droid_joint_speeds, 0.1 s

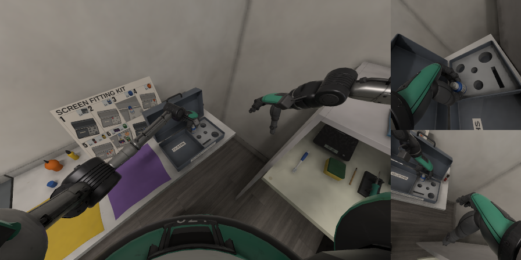R joints -17 103 10 129 72 -43 36, 423 -270 253, 0 0 -100, 95 30 0, 96, tips 15 -12 123, 21 106 124, 4 106 125, -13 107 122, -28 104 102. L joints 41 10 -46 69 34 -56 0, 564 -15 57, -1 -2 -100, -80 61 0, 23, tips 15 -27 124, 24 -65 125, 6 -65 125, -10 -42 56, -22 -42 51. Torso joints 350. Base. Camera 93 -4 603, 64 -3 -77, -5 -100 0

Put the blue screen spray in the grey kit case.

[0.02, -0.02, -0.02, 0.01, -0.01, -0.01, -0.01, 0.00, 0.000, 0.000, 0.000, 0.000, 0.000, 0.000, 0.000, 0.000, 0.000, 0.000, 0.000, 0.000, 0.000, 0.000, 0.000, 0.00, 0.00, 0.00, 0.01, -0.01, 0.00, 0.01, 0.69, 0.000, 0.000, 0.000, 0.000, -0.014, 0.000, 0.000, -0.013, 0.000, 0.000, 0.000, 0.000, 0.000, 0.000, 0.000, 0.000, 0.000, 0.000, 0.00]
